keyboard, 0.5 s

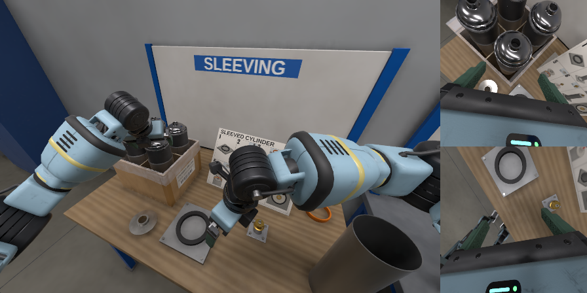R 16 390 225, -17 97 15, 64 0 77, 110. L -238 315 476, -10 82 57, 99 1 17, 110. Base. Camera 1369, 0 57 82, 100 0 0

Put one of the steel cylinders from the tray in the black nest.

L> a11 f18 w22
